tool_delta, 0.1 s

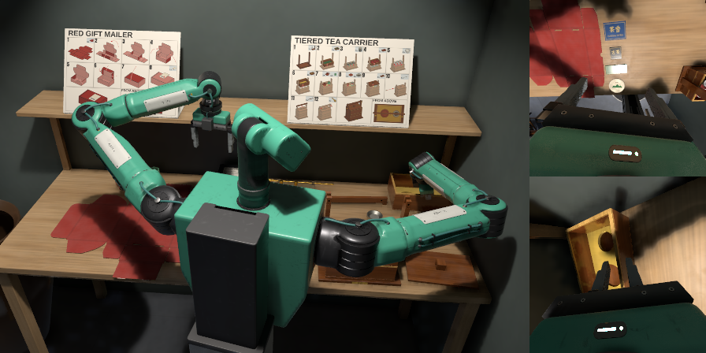R 630 989 1409, 38 83 40, -8 46 -88, 30. L -161 730 1296, 0 100 0, 96 0 -28, 110. Base. Camera 1868, 1 55 84, 100 -1 0

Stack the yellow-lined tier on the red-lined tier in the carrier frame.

R493501508489499497500 L500500500500500500500 B500500500
